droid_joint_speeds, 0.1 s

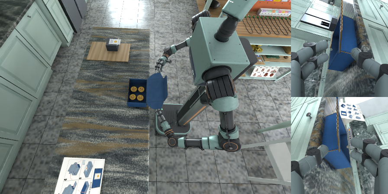R joints -38 34 99 131 -60 -105, 287 -195 984, 42 90 -12, 29 -1 96, 36, tips 0 -27 145, 12 26 146, -12 26 146. L joints -37 34 98 131 -62 -105, 291 199 983, 40 -91 -11, -30 -1 -96, 37, tips 0 27 146, 12 -26 146, -12 -26 147. Torso joints 871. Base. Camera 413 538 1910, -2 -45 -89, -100 -2 3

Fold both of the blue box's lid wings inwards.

[0.01, -0.37, 0.20, -0.49, 0.05, 0.25, 0.71, 0.000, 0.000, 0.000, 0.000, 0.000, 0.000, 0.000, 0.000, 0.000, 0.00, -0.32, 0.18, -0.42, 0.06, 0.21, 0.71, 0.000, 0.000, 0.000, 0.000, 0.000, 0.000, 0.000, 0.000, 0.000, 0.000, 0.000, 0.000, 0.00]
